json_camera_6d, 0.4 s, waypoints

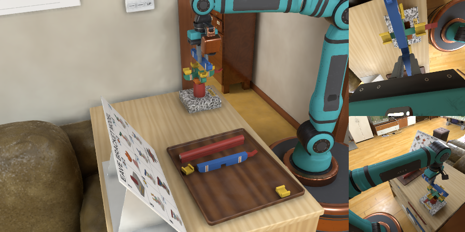R 116 -231 1373, 6 85 52, 96 -19 21, 17. Camera 764, -6 -85 -53
{"arm": {"position": [0.116, -0.231, 1.373], "rotation": [-0.278, -0.481, 0.831, 0.959, -0.194, 0.208], "gripper": 0.017}}

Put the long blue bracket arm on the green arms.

{"arm": {"position": [0.106, -0.237, 1.404], "rotation": [-0.271, -0.491, 0.828, 0.961, -0.190, 0.202], "gripper": 0.009}}
